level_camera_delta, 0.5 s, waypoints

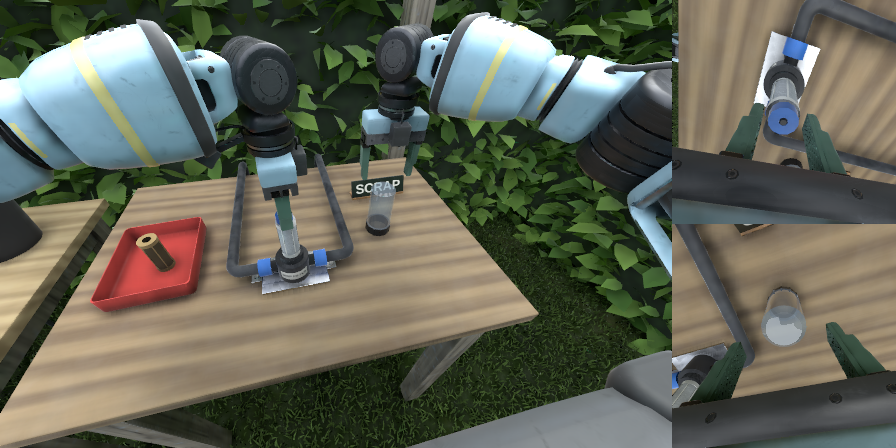R 107 282 454, 1 100 0, 99 -1 15, 85. L -90 281 318, 0 100 -1, -29 1 96, 42. Base. Camera 451, 0 69 72, 100 0 0

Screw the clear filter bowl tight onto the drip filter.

R500500500 L500500500500495500460 B500500500
